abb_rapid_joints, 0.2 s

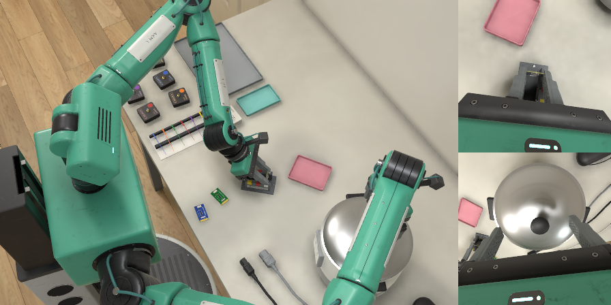R joints 111 38 -96 83 -75 99 -135, 654 -232 270, 0 0 -100, 0 -100 0, 110. L joints 103 35 -119 134 44 -60 87, 484 66 57, 51 -28 -82, -49 -87 0, 27. Torso joints 527. Camera 183 -663 1473, 14 50 -85, 95 -31 -3
T_ROB_R: MoveAbsJ [110.6,37.6,-96.0,82.7,-74.7,98.5,-134.6], vmax, fine, tool0;
T_ROB_R: g_MoveTo 110.0;
T_ROB_L: MoveAbsJ [103.3,34.6,-119.1,134.0,43.9,-59.6,86.9], vmax, fine, tool0;
T_ROB_L: g_MoveTo 27.2;
Set_torso [526.9];

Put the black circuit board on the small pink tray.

T_ROB_L: MoveAbsJ [103.6,34.7,-118.9,134.2,44.4,-59.7,86.7], vmax, fine, tool0;
T_ROB_L: g_MoveTo 23.2;
